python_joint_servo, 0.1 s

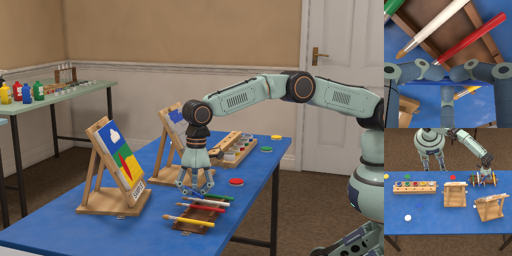R joints -30 55 40 -3 71 -67, 582 359 65, 4 8 -100, -12 99 7, 11, tips 0 -14 131, 10 5 130, -15 8 133. Torso joints 177. Base. Camera 427 1634 608, 12 -96 -25, -99 -12 -1
arm.servo_j([-0.524, 0.968, 0.696, -0.045, 1.242, -1.167])
arm.gripper.move(0.011)
arm.move_thumb(0.000, -0.014, 0.131)
arm.move_index(0.010, 0.005, 0.130)
arm.move_middle(-0.015, 0.008, 0.133)
torso.move(0.177)
base.move(0.000, 0.000, 0.000)

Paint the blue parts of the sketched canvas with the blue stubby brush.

arm.servo_j([-0.536, 0.978, 0.684, -0.033, 1.241, -1.299])
arm.gripper.move(0.000)
arm.move_thumb(0.000, -0.012, 0.130)
arm.move_index(0.006, 0.004, 0.128)
arm.move_middle(-0.006, 0.004, 0.127)
